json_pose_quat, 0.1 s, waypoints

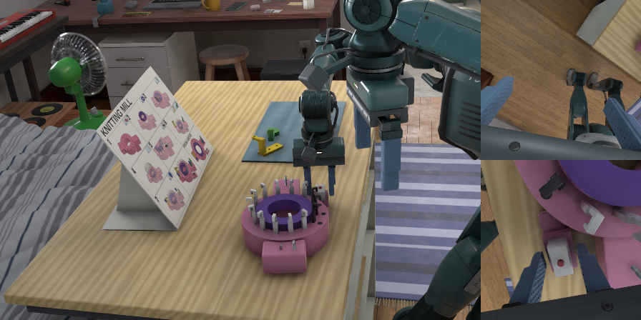R 364 -175 48, 0 0 -100, 98 -19 0, 38. L 387 331 388, 0 0 -100, 0 -100 0, 110. Base. Camera 608 1077 800, -5 -89 -46, -99 11 -10
{"right": {"position": [0.364, -0.175, 0.048], "rotation": [0.000, 0.772, 0.635, 0.000], "gripper": 0.038}, "left": {"position": [0.387, 0.331, 0.388], "rotation": [0.000, 1.000, 0.000, 0.000], "gripper": 0.110}, "base": [0.000, 0.000, 0.000]}

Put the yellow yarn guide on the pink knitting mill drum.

{"right": {"rotation": [0.003, 0.773, 0.634, 0.002]}, "left": {"position": [0.388, 0.330, 0.387]}}
